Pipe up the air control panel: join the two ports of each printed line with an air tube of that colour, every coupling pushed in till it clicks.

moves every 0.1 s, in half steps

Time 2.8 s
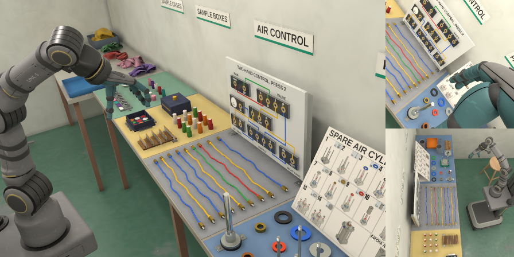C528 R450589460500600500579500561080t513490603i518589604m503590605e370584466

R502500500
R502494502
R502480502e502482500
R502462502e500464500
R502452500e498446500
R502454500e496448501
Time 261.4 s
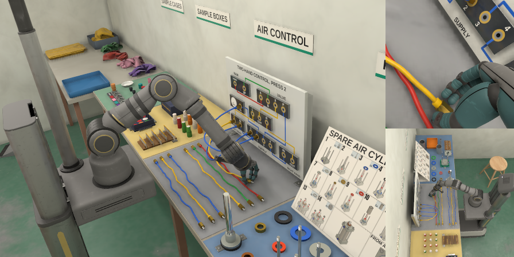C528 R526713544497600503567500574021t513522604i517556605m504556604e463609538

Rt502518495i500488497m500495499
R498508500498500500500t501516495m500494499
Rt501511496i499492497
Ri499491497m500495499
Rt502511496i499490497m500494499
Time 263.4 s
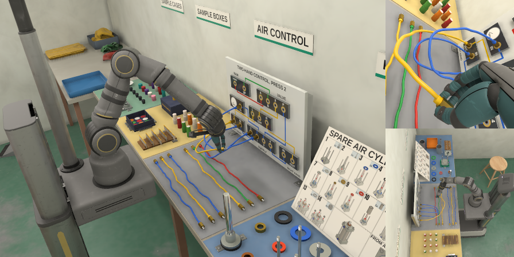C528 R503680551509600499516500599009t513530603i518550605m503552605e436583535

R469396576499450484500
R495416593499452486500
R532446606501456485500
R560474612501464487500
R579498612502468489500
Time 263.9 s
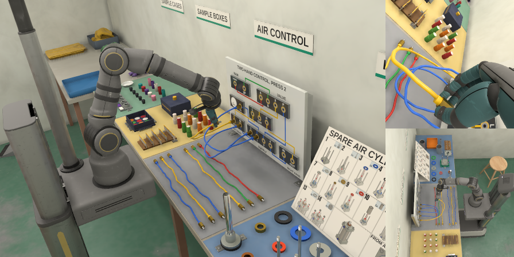C528 R500662568520598503484501599009t513530603i518550605m503552605e430581536

R588510608502472491500
R596516598503470493500
R602522585503470493500
R596522566503472495500
R581522546503478495500
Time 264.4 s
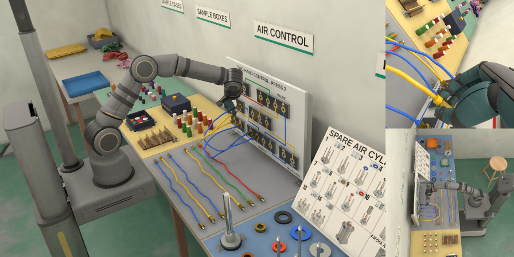C528 R520665590524597509461501592009t513530603i518550605m503552605e449596547

R552514526504486497500
R527508511
hold
hold
hold
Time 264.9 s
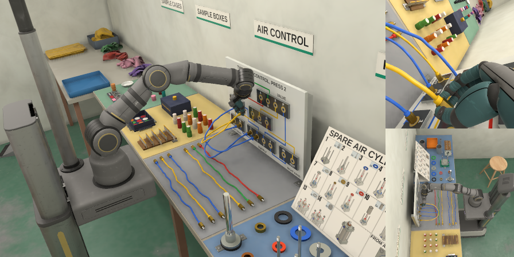C528 R527667594524596511455501589009t513530603i518550605m503552605e456604549

R507510496502502498500
R515522495502504498500
R525530495502506498500
R530530498502506500500
R531520502
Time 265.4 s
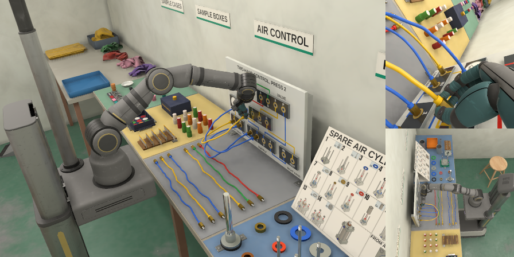C528 R531671593525596512458500591009t513530603i518550605m503552605e458607549

R528512506
R520504508
hold
R504498501
hold
hold
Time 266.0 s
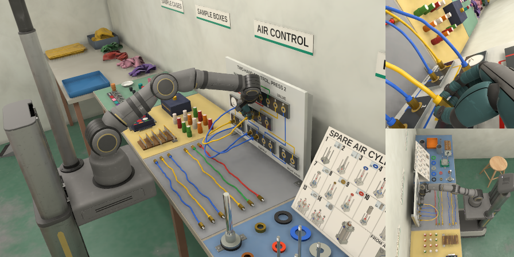C528 R534672594525596512458500591009t514529604i519550605m503551605e461612549

Rt500512496i498491497m500497499
R502496500t499510497i498492497
R502494498t499508497i499493497m500498499
R502492498t499507498i500493498
R502490498t499506498
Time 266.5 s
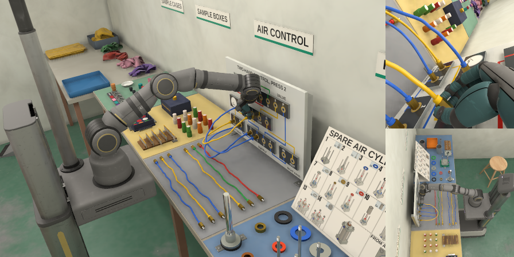C528 R534672594525596512458500591010t514529604i518551605m503552605e461612549

R502490500i500494498m501498499
R502490500t498506498
R502490500i499495498m500499499
hold
hold
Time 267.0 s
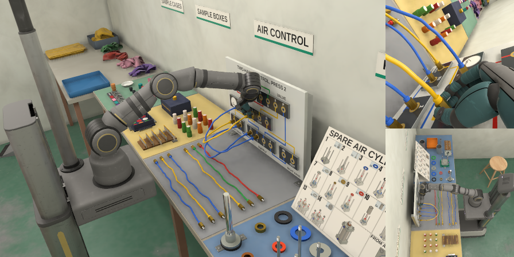C528 R534671594525596512458500591010t513528604i517550605m504552604e461612548

Rt499506499m500499500
hold
hold
Rt500514495i500491497m500496499
R502498502t502524489i500484493m500492497
R504498501t503530484i499480490m500490495
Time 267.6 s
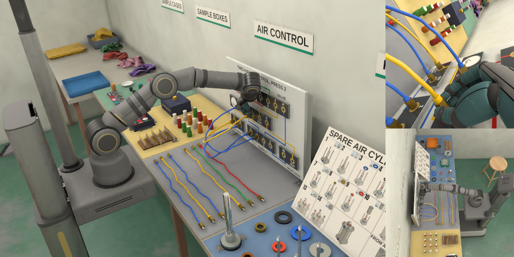C528 R534670594525596512458500591009t513529604i518550605m504552605e461612548

R507498503i499479490
R507498503t502530484i497478489m501489495
R509498504
Rt502529485
R511498504
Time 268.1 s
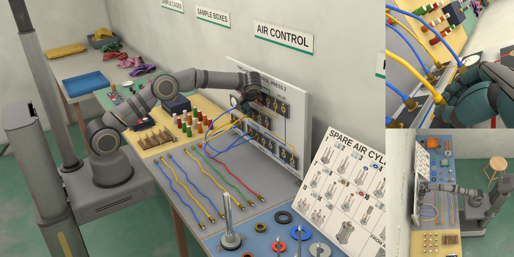C528 R534670595525596512458500591007t515531604i518550605m504551604e461613548

hold
R509498502
hold
R511498502
hold
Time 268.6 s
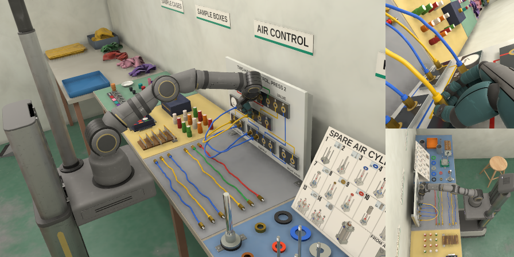C528 R535670595525596512458500591007t515530604i518550605m505551604e462614548

hold
Rt499529485m499490496
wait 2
R504500499t499516494i499488496m500495498
R499500496t501500500i500499500m501500500
Rt500499500i500501500m501501500
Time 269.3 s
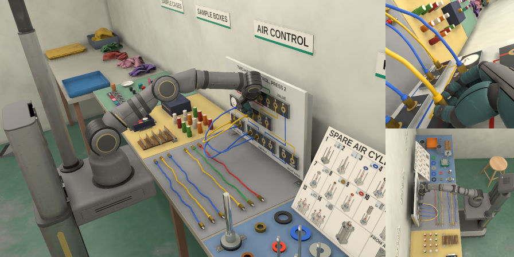C528 R535670595525596512458500591009t515530604i518551605m504551605e462614548

Rt500499500i500501500m501501500
R500500498t500499499i500502499m500502499
R500500498502500498500t500498500i500502500m500503500
R495500497507500486500t499494500i500505500m500505500
R491500496512498471500t498494500
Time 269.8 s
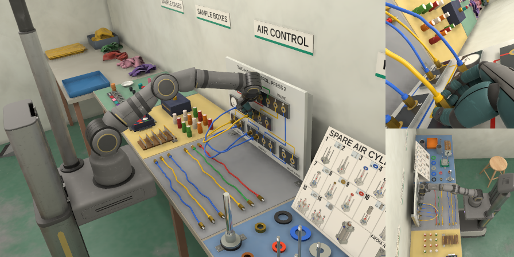C528 R535670595526596512458500591014t515527604i518554605m504554605e461612548

R484500493520496457500t498496500i500502500m499501500
R481502490524496448500
R479504490527496443500t499499501
R479506490526496441500
R479508490526498441500
